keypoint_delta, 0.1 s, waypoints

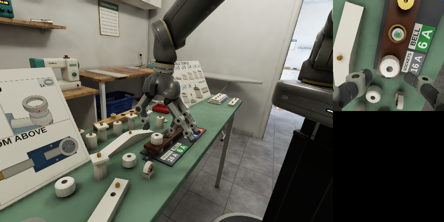R -15 243 506, -6 100 0, 92 6 -38, 51, tips 0 -38 176, 30 124 157, 0 36 178, -30 125 157. Base. Camera 340, 2 34 94, 100 -7 0

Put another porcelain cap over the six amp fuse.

R500500501490499466509500532t500500500i500499500m500500500r500500500 B500500500
